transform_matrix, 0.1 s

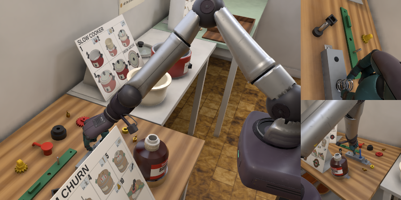R 618 80 58, 14 -15 -98, 72 69 0, 10, tips 15 29 124, 16 63 125, 7 44 69, -10 40 61, -21 40 55. Base. Camera 250 776 795, 21 -80 -56, -95 -30 7
matrix: -0.676 0.723 0.140 0.618 0.708 0.691 -0.149 0.080 -0.204 -0.001 -0.979 0.058; gripper: 0.010; thumb: 0.015 0.029 0.124; index: 0.016 0.063 0.125; middle: 0.007 0.044 0.069; ring: -0.010 0.040 0.061; little: -0.021 0.040 0.055
base: 0.000 0.000 0.000

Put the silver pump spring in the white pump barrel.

matrix: -0.683 0.717 0.140 0.618 0.702 0.697 -0.148 0.080 -0.204 -0.002 -0.979 0.082; gripper: 0.000; thumb: 0.016 0.039 0.122; index: 0.017 0.052 0.122; middle: 0.007 0.044 0.067; ring: -0.010 0.040 0.059
